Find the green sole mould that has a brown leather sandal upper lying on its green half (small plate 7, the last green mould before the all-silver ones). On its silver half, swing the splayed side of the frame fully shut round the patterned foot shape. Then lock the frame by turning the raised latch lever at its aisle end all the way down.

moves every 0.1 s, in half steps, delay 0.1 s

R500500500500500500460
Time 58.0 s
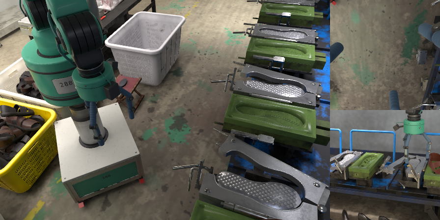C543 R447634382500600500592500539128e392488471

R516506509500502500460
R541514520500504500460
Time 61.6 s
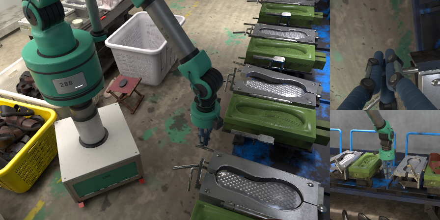C543 R522694408500600500599499514005e448531462

R486500480
R489500482
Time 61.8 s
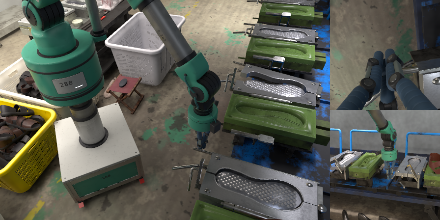C543 R520694406500600500599500514005e447531460

R492498488
hold
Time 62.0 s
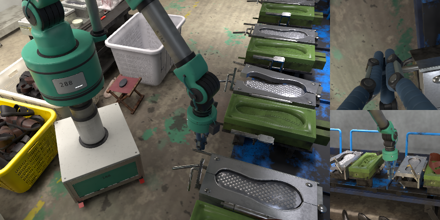C543 R519694405500600500599500514005e446531459

hold
R500472500
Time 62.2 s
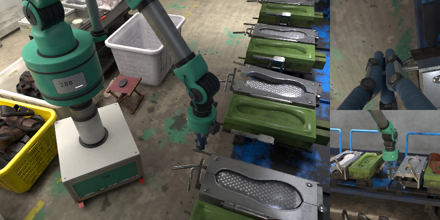C543 R519694405500600501599500514005e446531459

R503442505
R499410492
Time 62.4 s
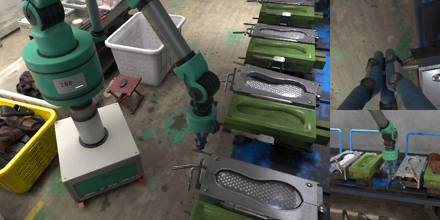C543 R520692405500600501599499514005e446530460

R491402471
R480416440
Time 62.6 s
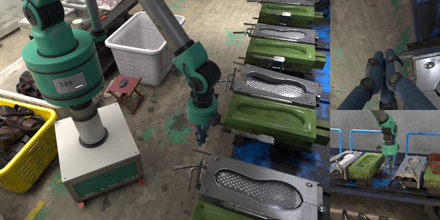C543 R519682404501600500599499514005e443525462

R472438420
R466462402
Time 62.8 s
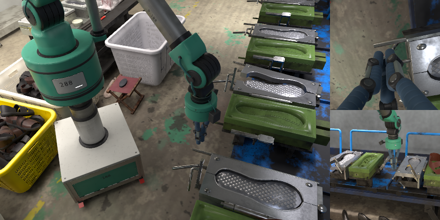C543 R516672394501600500599499514005e438520459

R463478396
R463490396
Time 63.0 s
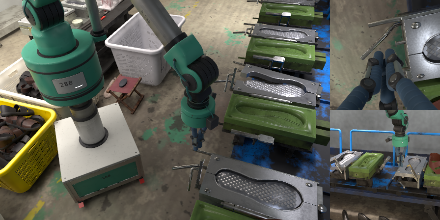C543 R512670384500600500599500514005e436521454

R468496400
R480510416
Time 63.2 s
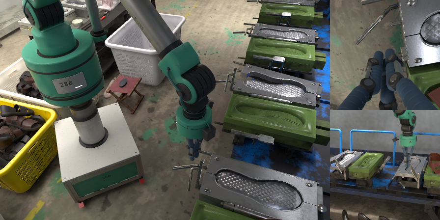C543 R508669373500600501599500514005e434524448

R493522435
R506532466
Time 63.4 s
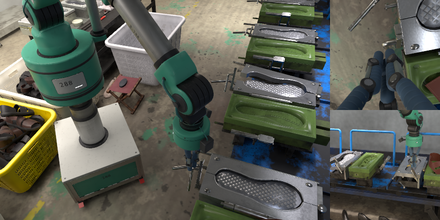C543 R508670367500600501599500514005e434526446

R515532492
R522526517
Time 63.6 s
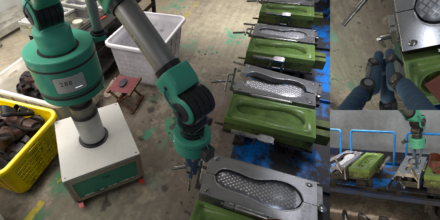C543 R508674364500600501599500514005e435530443

R522522533
R518518540
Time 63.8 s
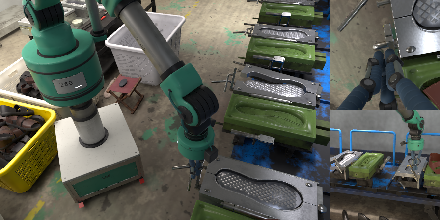C543 R511677367500600500599500514005e438532444

R519524543
R516530540
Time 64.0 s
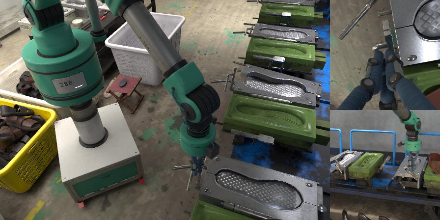C543 R513679371500600500599500514005e438532445

R512534535
R510534525
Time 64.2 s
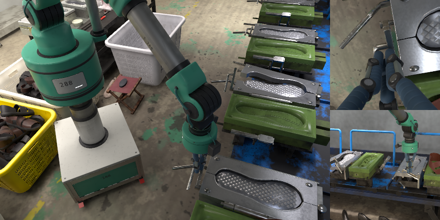C543 R515683375500600500599500514005e441533447

R505532518
R502526510
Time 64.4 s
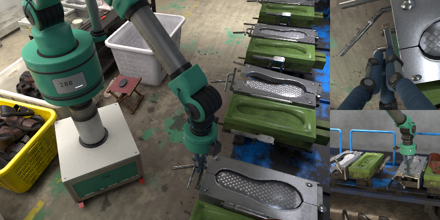C543 R515686377500600500599500514005e441534447

R502520504
R502512501
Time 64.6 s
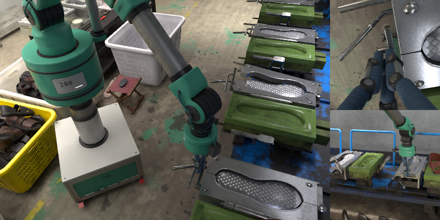C543 R516688378500600500599500514005e442536447

hold
hold
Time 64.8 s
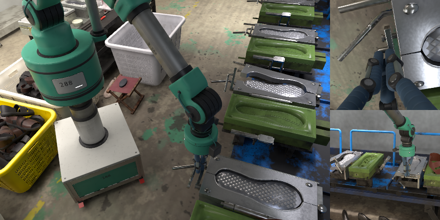C543 R516688378500600500599500514005e442536447

R499480502
R495450503500500500540
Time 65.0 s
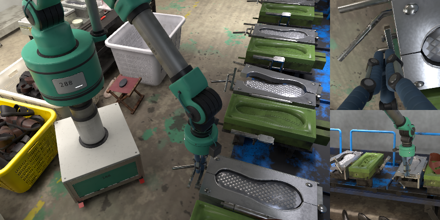C543 R515687378500600500599500514006e442535447

R481414510498500499540
R463402521500500500540
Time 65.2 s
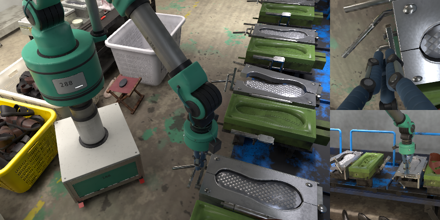C543 R515681378500600500599500514005e441533448

R447408531500500500540
R437418535502500501540
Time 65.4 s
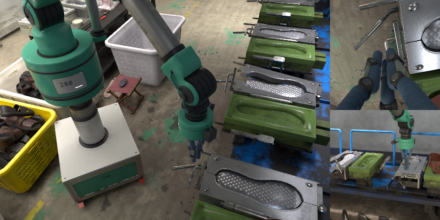C543 R510671381500600499599500514017e437524451

R441432534502500501540
R454446526502500501540
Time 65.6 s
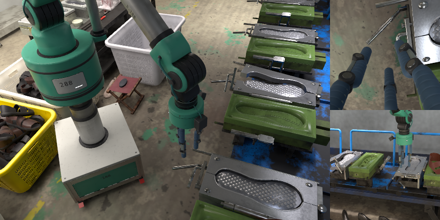C543 R503662385501600499599499514046e428512458

R473470516503500503540
R489488506503500503540
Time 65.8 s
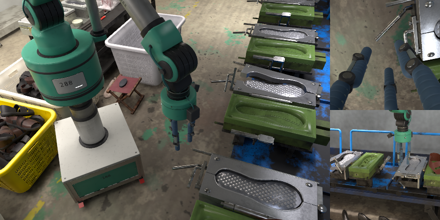C543 R499658387501600499599499514059e425509460

R499500502502500501540
R500500500502500501540
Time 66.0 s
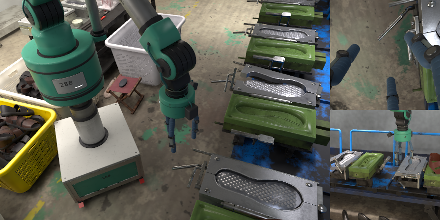C543 R499658387500600500599500514086e425509460

R500500500500500500540
R501502498500500500533
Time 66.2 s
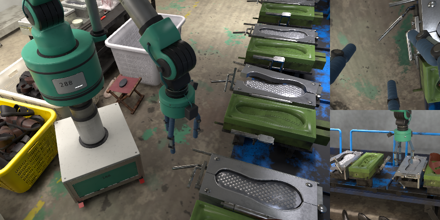C543 R499658387500600500599500514106e425509460

R499500502
hold
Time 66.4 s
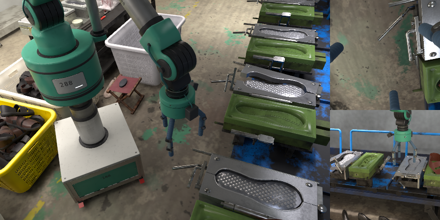C543 R499658387500600500599500514128e425509460

hold
hold
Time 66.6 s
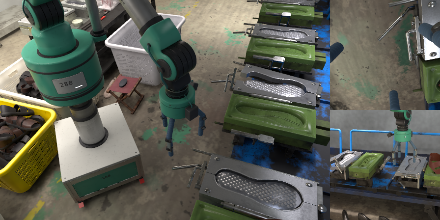C543 R499658387500600500599500514128e425509460

hold
hold
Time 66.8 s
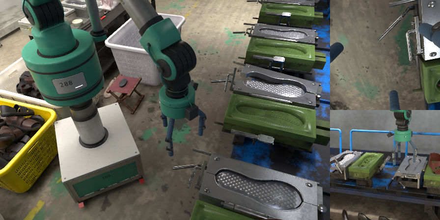C543 R499658387500600500599500514128e425509460

hold
hold
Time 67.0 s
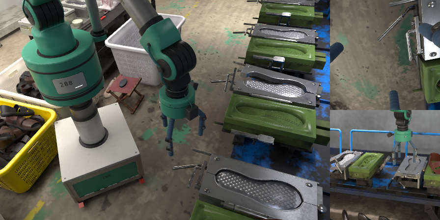C543 R499658387500600500599500514128e425509460

hold
hold
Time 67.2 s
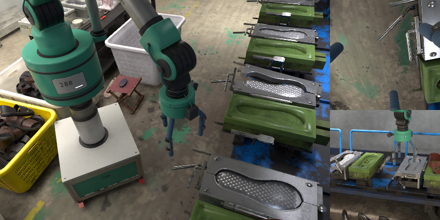C543 R499658387500600500599500514128e425509460

done
